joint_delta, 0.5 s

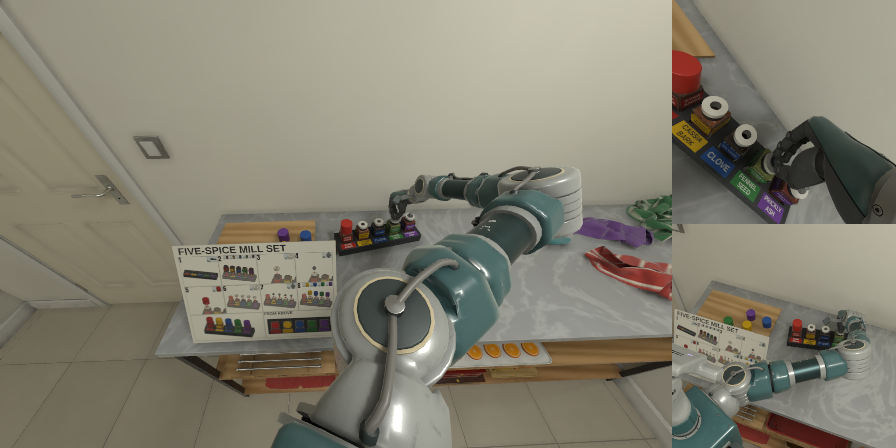R joints 88 126 -122 73 114 -22 -20, 78 -765 121, -4 -2 -100, 68 -73 -1, 4, tips 14 36 124, 24 55 126, 6 55 125, -10 43 56, -22 42 51. Torso joints 845. Base. Head -70 45. Camera 76 -83 710, 24 -67 -71, -94 -34 0

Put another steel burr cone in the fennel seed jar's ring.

R450513558544488482519514t501492500i499510499m500509500r500500503l500499503 B500500500 E500500
